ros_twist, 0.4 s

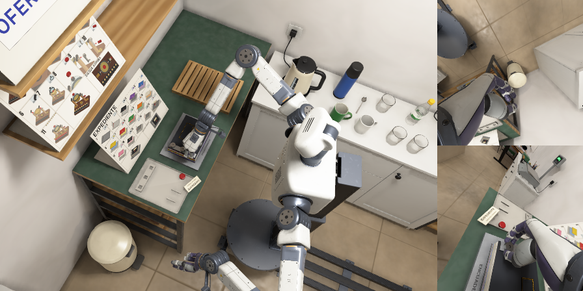R 500 -128 87, 3 0 -100, 45 89 2, 15, tips 12 32 124, 24 60 124, 5 64 125, -10 41 57, -22 41 51. L 463 403 159, 95 -3 -31, 31 1 95, 10, tips 15 -34 124, 24 -59 125, 7 -60 125, -10 -40 66, -21 -39 59. Camera 397 645 1703, -1 -46 -89, -98 -17 10

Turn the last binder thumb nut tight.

right_twist: {linear: {x: 0.000, y: 0.001, z: 0.000}, angular: {x: 0.02, y: 0.00, z: -0.27}}
right_gripper: {position: 0.000}
right_thumb: {thumb_x: 0.004, thumb_y: 0.000, thumb_z: 0.000}
right_index: {index_x: 0.000, index_y: 0.000, index_z: 0.000}
right_middle: {middle_x: 0.000, middle_y: 0.000, middle_z: 0.000}
right_ring: {ring_x: 0.000, ring_y: 0.000, ring_z: 0.000}
right_little: {little_x: 0.000, little_y: 0.000, little_z: 0.000}
left_twist: {linear: {x: 0.000, y: 0.000, z: 0.000}, angular: {x: 0.00, y: 0.00, z: 0.00}}
left_gripper: {position: 0.010}
left_thumb: {thumb_x: 0.000, thumb_y: 0.000, thumb_z: 0.000}
left_index: {index_x: 0.000, index_y: 0.000, index_z: 0.000}
left_middle: {middle_x: 0.000, middle_y: 0.000, middle_z: 0.000}
left_ring: {ring_x: 0.000, ring_y: 0.000, ring_z: 0.000}
left_little: {little_x: 0.000, little_y: 0.000, little_z: 0.000}
